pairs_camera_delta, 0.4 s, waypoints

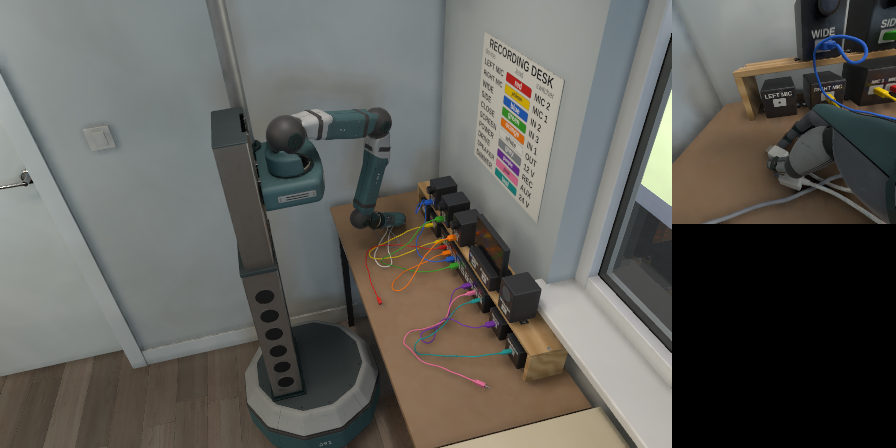R 238 -17 1990, 19 7 98, 98 2 -19, 9, tips 17 31 125, 16 66 126, 6 44 74. Base. Camera 1219, -9 -79 -60

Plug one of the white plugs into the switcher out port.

position x=-1 y=+2 z=+1 rotation rx=-0.1 ry=-0.5 rz=+0.0 grip=-9 thumb thumb_x=+1 thumb_y=+19 thumb_z=-7 index index_x=+3 index_y=-20 index_z=-7 middle middle_x=+0 middle_y=+0 middle_z=-3 | base forward=-1 left=+0 turn_left=+0.0
